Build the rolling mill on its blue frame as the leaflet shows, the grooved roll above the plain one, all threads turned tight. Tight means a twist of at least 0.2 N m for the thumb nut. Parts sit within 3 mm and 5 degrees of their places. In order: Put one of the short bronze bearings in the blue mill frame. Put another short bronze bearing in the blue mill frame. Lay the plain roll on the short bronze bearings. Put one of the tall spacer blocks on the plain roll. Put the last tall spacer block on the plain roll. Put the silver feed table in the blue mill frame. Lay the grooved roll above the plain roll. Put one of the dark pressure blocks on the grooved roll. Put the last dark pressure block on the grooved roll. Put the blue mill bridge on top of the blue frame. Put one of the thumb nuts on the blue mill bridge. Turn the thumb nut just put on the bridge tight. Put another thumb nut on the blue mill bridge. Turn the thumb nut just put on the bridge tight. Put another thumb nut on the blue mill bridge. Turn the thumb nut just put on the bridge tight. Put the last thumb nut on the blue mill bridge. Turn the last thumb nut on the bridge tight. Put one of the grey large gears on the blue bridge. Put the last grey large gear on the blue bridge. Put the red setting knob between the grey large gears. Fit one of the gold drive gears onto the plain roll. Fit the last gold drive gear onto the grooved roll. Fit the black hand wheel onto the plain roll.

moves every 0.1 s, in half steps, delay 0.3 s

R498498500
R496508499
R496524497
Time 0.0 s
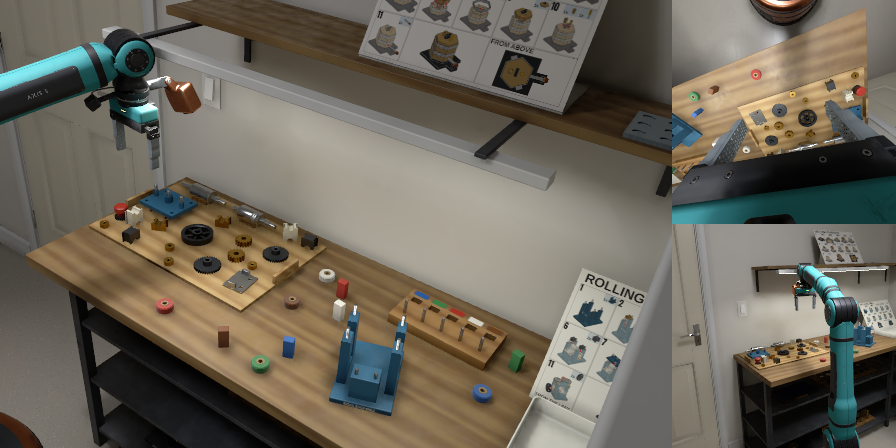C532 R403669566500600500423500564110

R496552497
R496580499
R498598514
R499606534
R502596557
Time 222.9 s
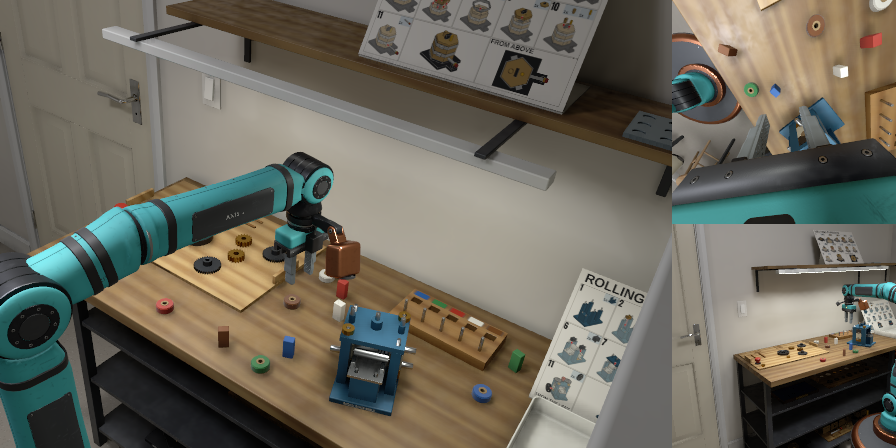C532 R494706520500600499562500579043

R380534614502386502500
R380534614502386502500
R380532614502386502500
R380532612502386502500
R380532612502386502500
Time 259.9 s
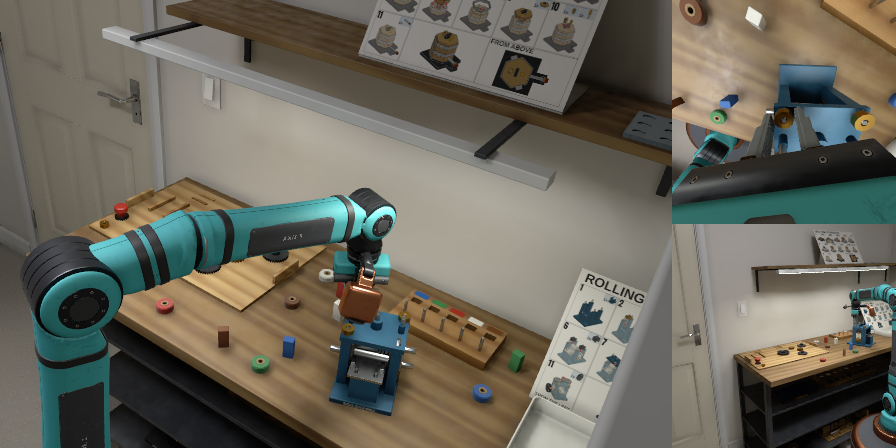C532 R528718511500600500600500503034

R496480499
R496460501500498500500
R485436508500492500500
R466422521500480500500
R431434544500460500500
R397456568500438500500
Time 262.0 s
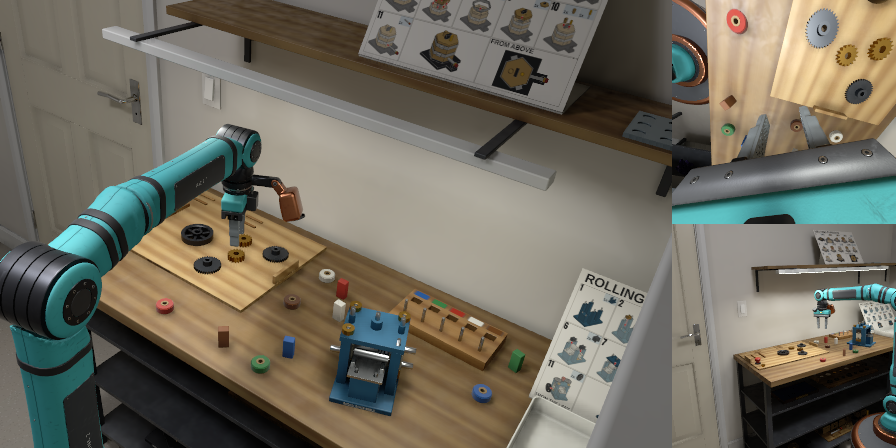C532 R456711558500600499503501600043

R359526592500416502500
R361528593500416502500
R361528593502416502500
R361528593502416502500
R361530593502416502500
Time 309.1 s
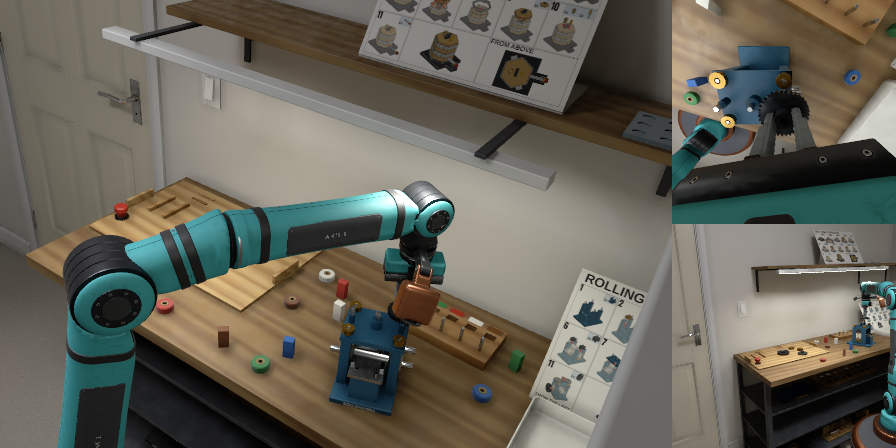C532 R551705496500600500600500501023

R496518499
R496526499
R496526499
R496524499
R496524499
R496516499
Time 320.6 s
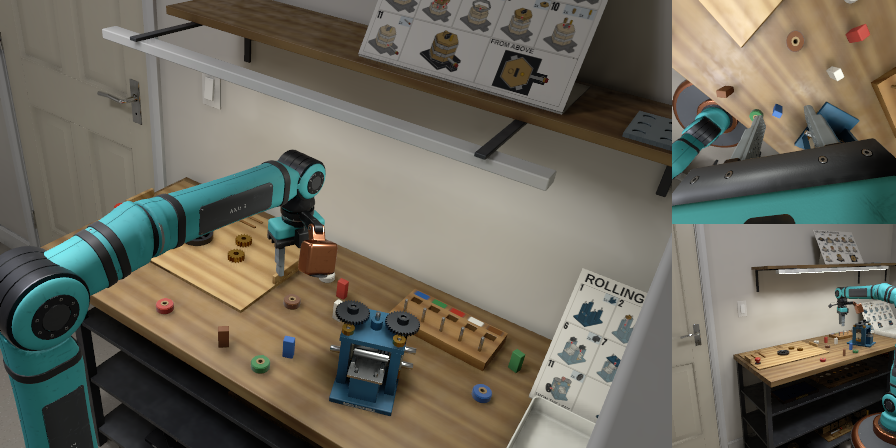C532 R491710532501600499588500548055

R364512615502484502500
R364512615502484502500
R364512615502484502500
R364510615502484502500
R363512617502484502500
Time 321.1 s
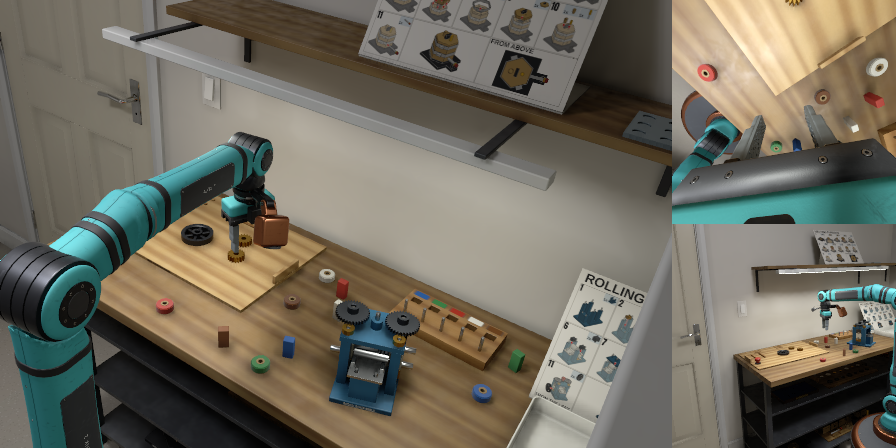C532 R463713555501600499582500558055

R364512615502484500500
R364512615502484500500
R364512615502484502500
R364512615502484502500
R364512615502484502500
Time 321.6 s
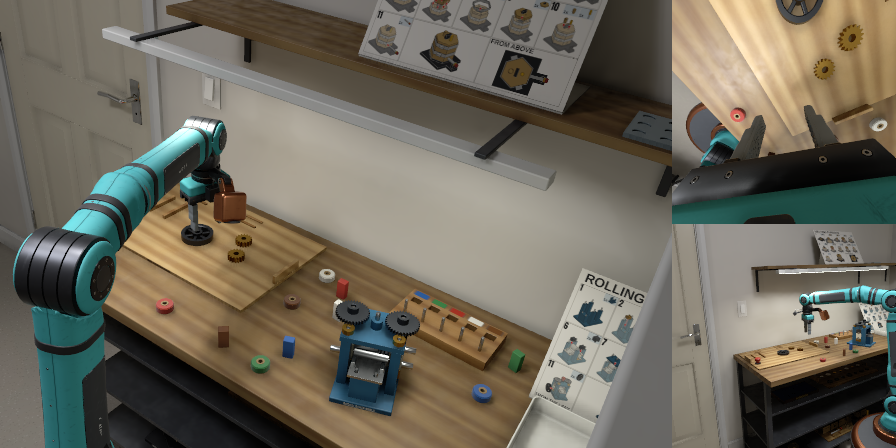C532 R435716578501600499575500566055

R366516615500484502500
R366522615500486502500
R368530614500486502500
R368538612502486502500
R370544610502484502500
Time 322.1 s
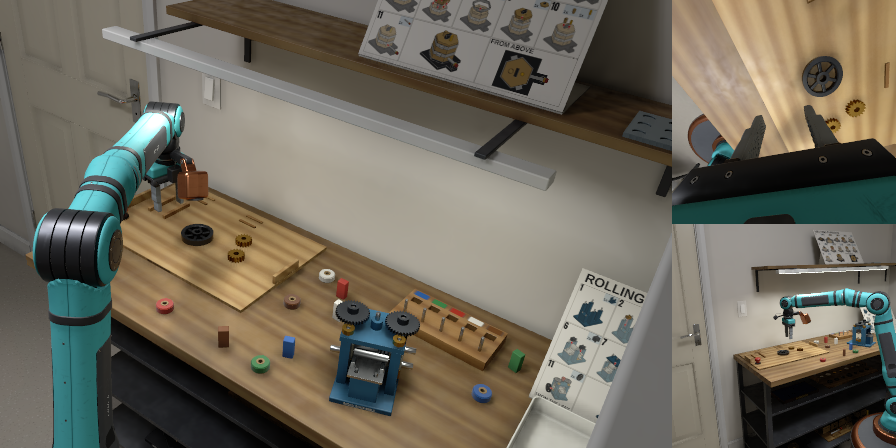C532 R408719602501600499567500574055

R370552610502484502500
R377556605502486500500
R387558596502486500500
R412556574
R445554546
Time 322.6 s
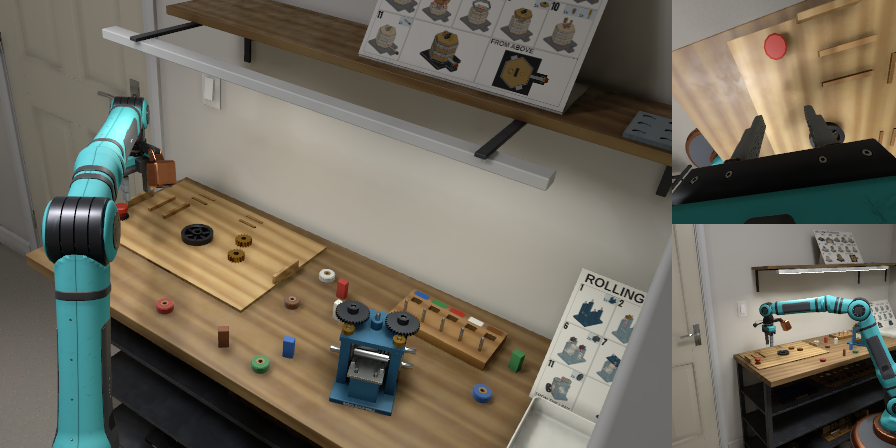C532 R381727625500600499559500581055

R475544521
R493526505502498502500
hold
hold
R500498498500500500500
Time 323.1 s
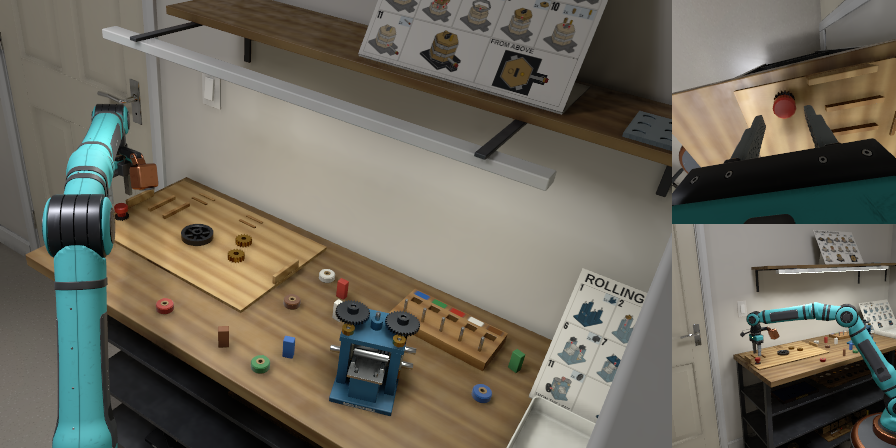C532 R367738636501600500554500584055

hold
R500500498
R500516498
R501532496
R501540496
R501536496
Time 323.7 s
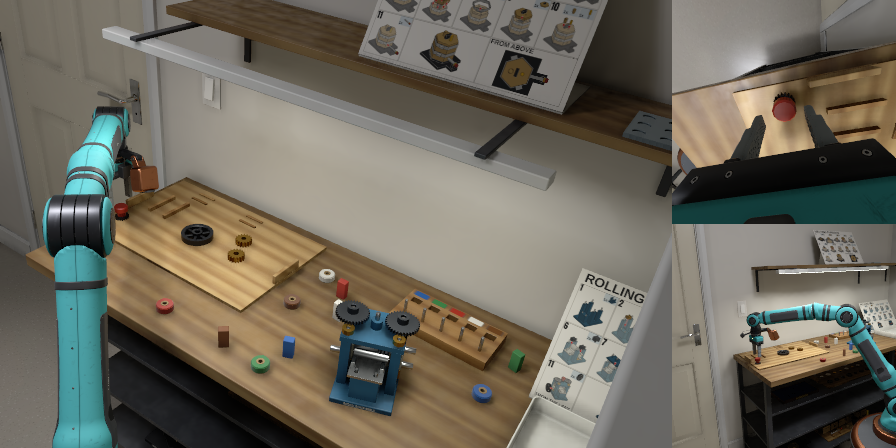C532 R367739637500600500554500584055

R500522498
R500510498500500500460
R500502498500500500460
R500498498500500500460
R500498498500500500490
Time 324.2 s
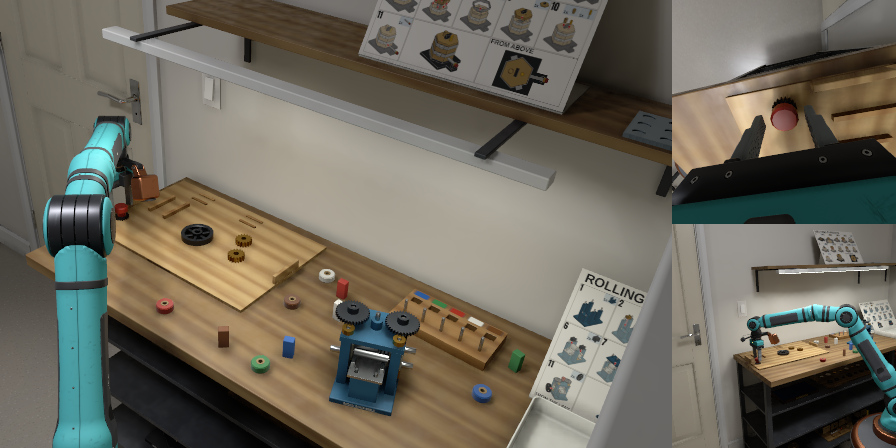C532 R367746636500600500554500584055

R500494498500500500490
R500478498500500500490
R505456495
R523430481
R550412463
R584414438
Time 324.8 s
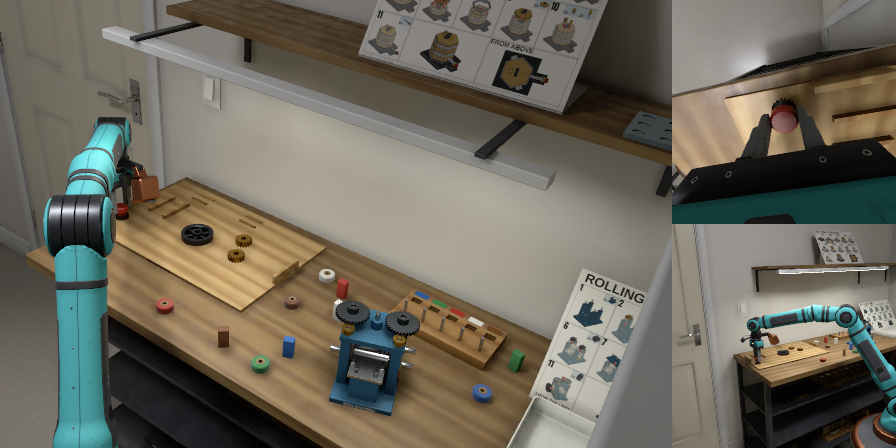C532 R367746637500600499554500584037

R610426415
R628444400500498500500
R633454392
R636460391500498498500
R638460389
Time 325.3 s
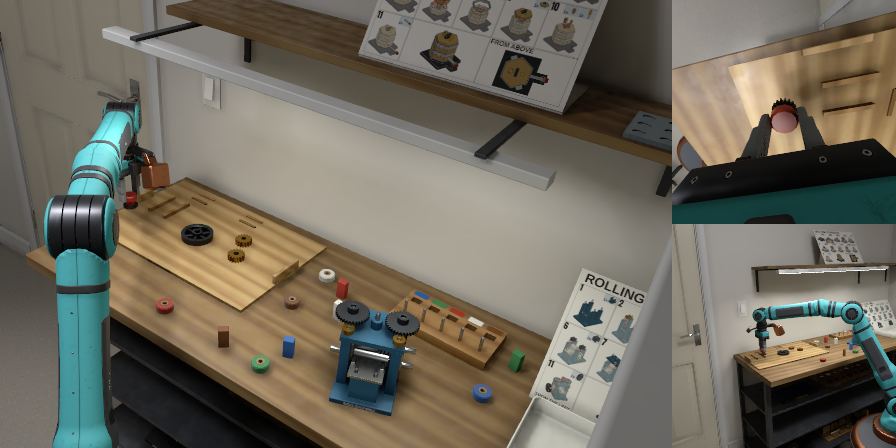C532 R378732629500600500554500584037

R638460389500498498500
R638460389
R638462389
R638462389498498498500
R638460389
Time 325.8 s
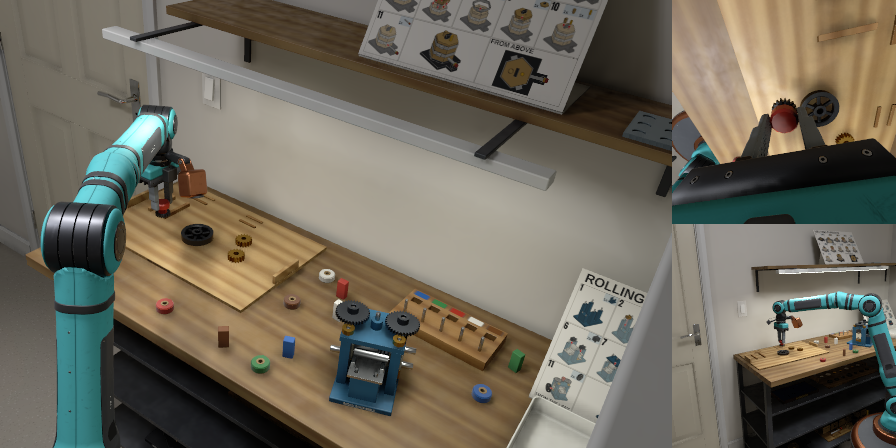C532 R406724608500600500553500585037

R638460389
R638460389
R638460389500498498500
R638462389
R638462389
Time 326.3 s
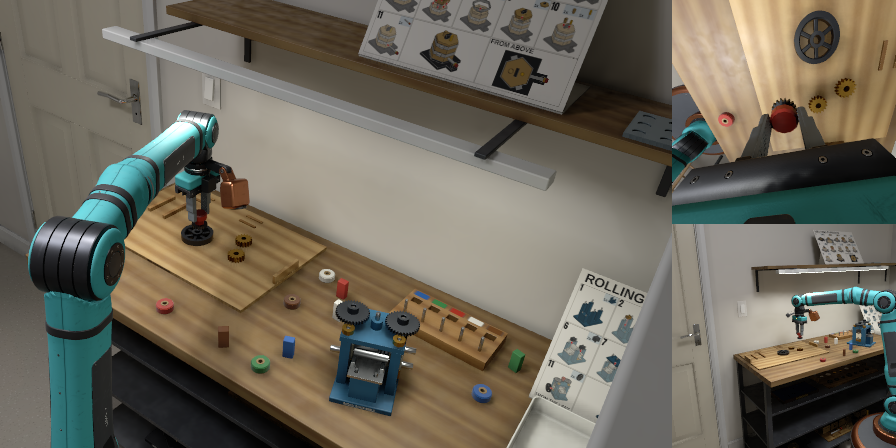C532 R434717586500600500552500586037

R638464387498498500500
R638466385
R636468385498498498500
R635468383
R635470383500498498500
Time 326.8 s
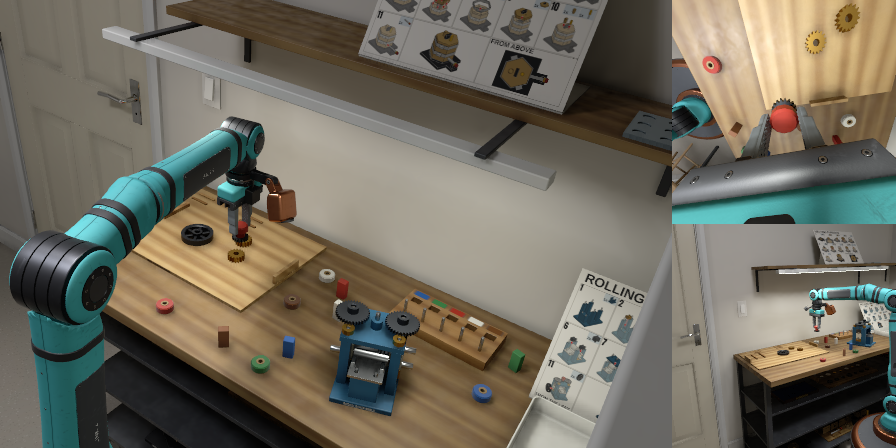C532 R462709564499600500551500586037

R635470381
R633474380498498498500
R633474380498498498500
R631476380
R633476380498498498500
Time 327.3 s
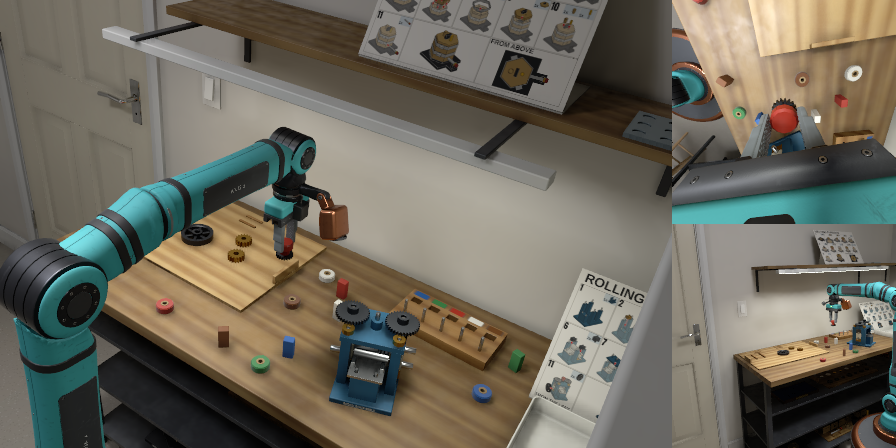C532 R490704541499600501549500587037

R633476378
R631476380498498498500
R624480385
R610486399
R578506427
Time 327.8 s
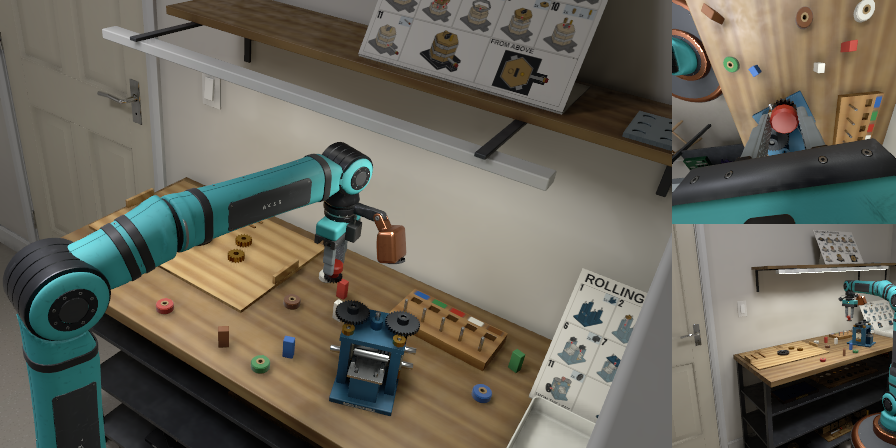C532 R517699518499600501548500588037

R545524458
R517524482
R505514495
hold
hold
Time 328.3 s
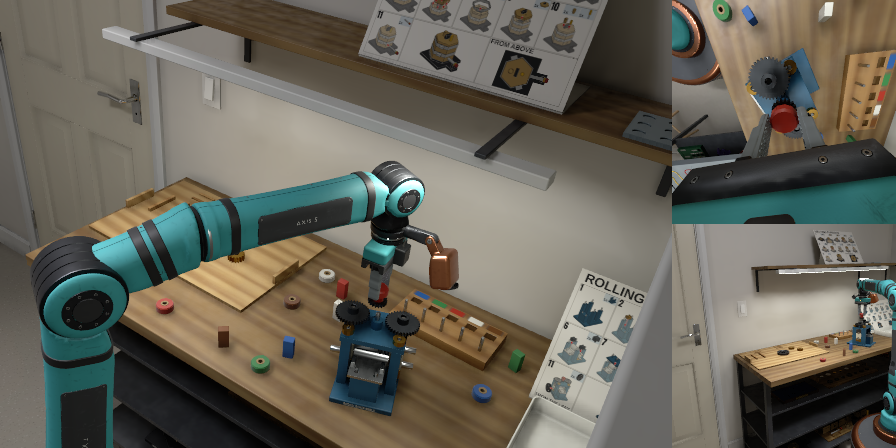C532 R537698499500600500548500588037

hold
R496510499500498500500
R496520499
R496526499
R498526500
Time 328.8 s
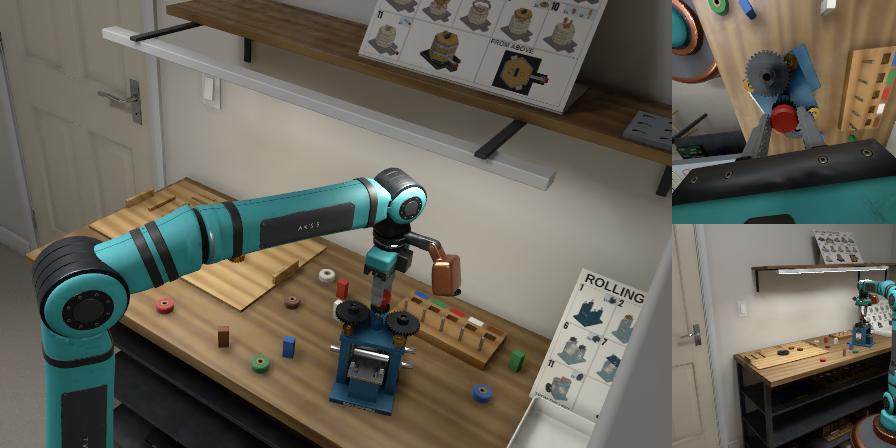C532 R538701499500600500548500588037

R498526500
R498526500
R496518499
R498508500
hold
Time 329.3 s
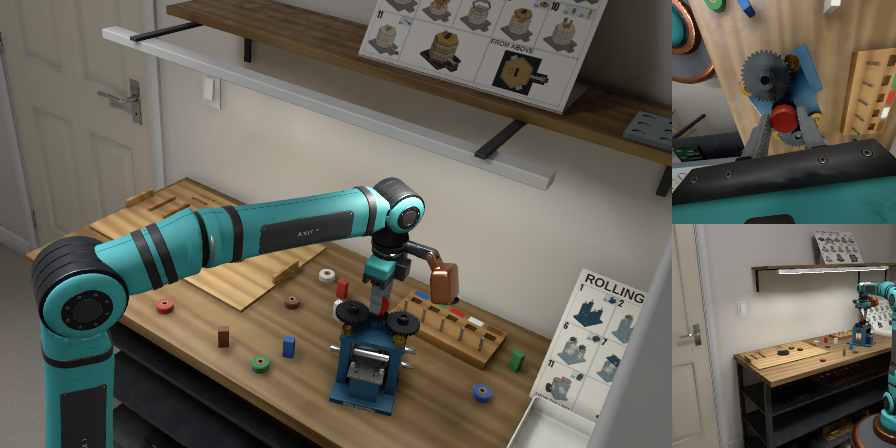C532 R538706499500600500547500588037

R498500500
hold
hold
R498498500
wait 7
R498498500500500500510
R498498500500500500508
hold
hold
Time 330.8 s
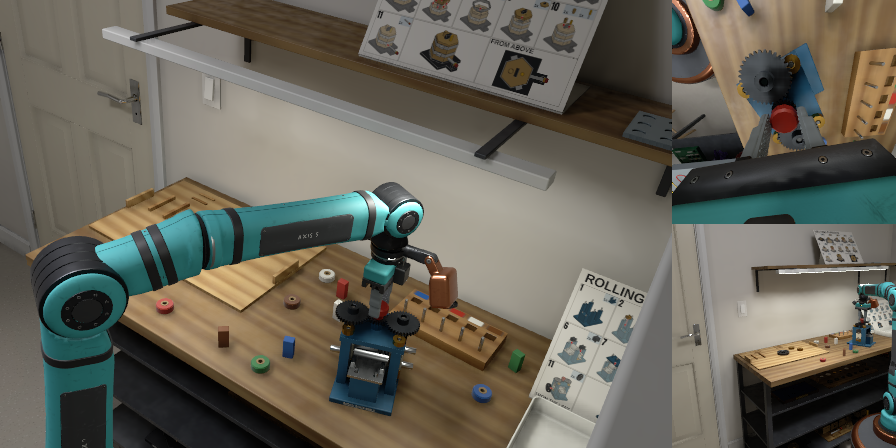C532 R538708499500600500547500588037

R496492499
R496478499
R491466503498498498500
R473462516496492489500
R449468533491484478500
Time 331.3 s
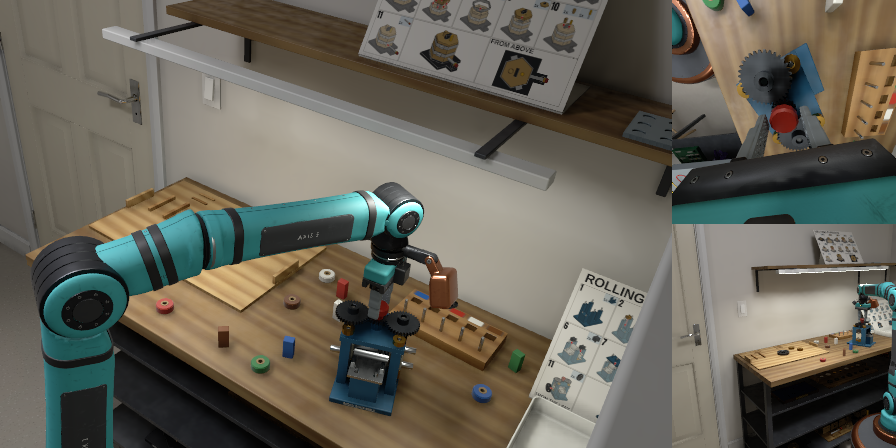C532 R538708499500600500547500588045

R419484555485474465500
R398500572482466457500
R390510585483462451500
R389516595486460447513
R393520605490462448500
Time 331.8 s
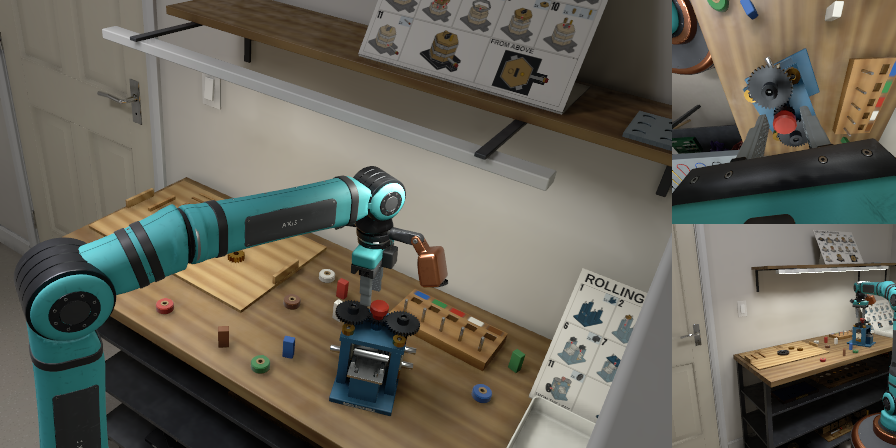C532 R532702503510599496540500592045

R398524616492462448500
R406530626495464451500
R415532635497464453500
R419536640500466458500
R420540642502470460500
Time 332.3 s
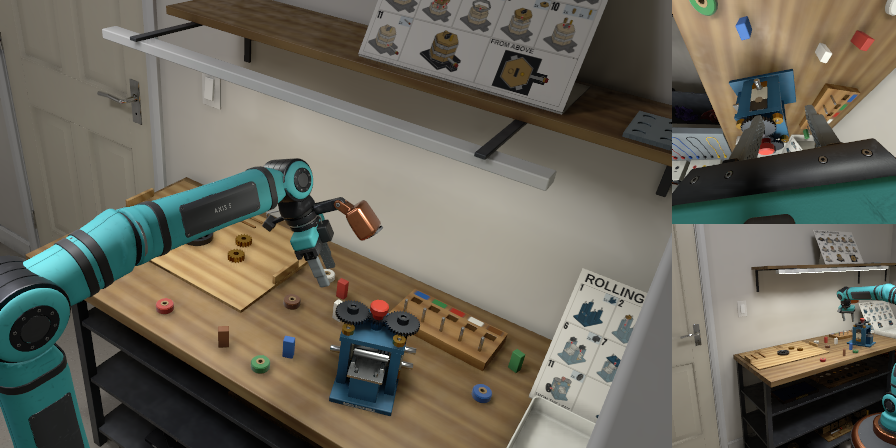C532 R510706523546588492515501599058

R419544640505474466500
R415546637504476470500
R412552632504480476500
R408554628505484481500
R405560623504488484500
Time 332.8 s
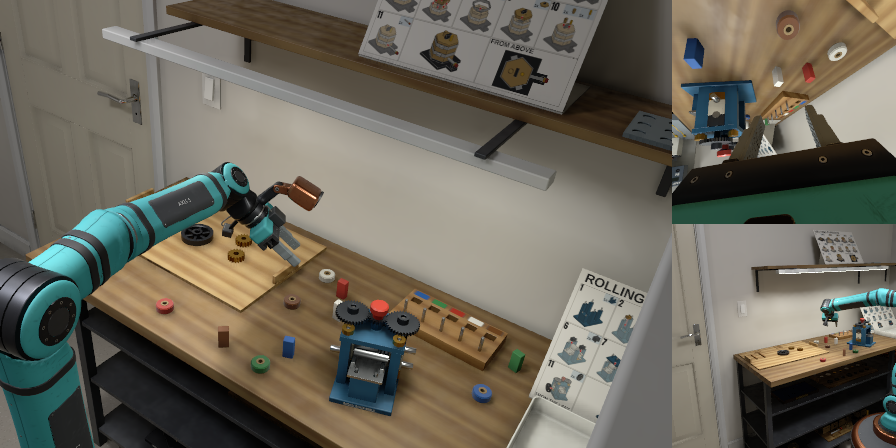C532 R493713550571570505493501600058

R401564619504490488500
R400566617
R400566613503496494500
R410564602503496496500
R423564586501496496500
